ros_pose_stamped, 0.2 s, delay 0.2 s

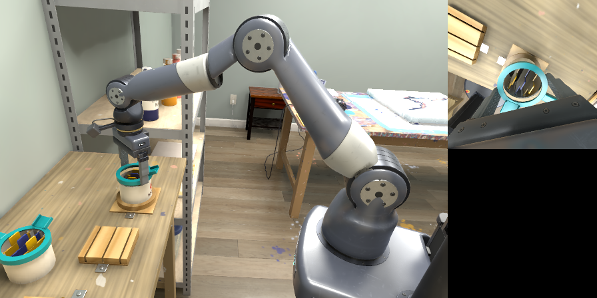R 636 56 99, 0 0 -100, 91 -42 0, 95. Camera 194 591 536, 29 -83 -47, -93 -36 6
pose: {position: {x: 0.6357, y: 0.0562, z: 0.0992}, orientation: {x: 0.842, y: 0.540, z: 0.000, w: 0.001}}
gripper: {position: 0.0945}

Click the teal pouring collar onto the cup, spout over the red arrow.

pose: {position: {x: 0.6365, y: 0.0560, z: 0.0820}, orientation: {x: 0.842, y: 0.540, z: 0.001, w: 0.001}}
gripper: {position: 0.0850}
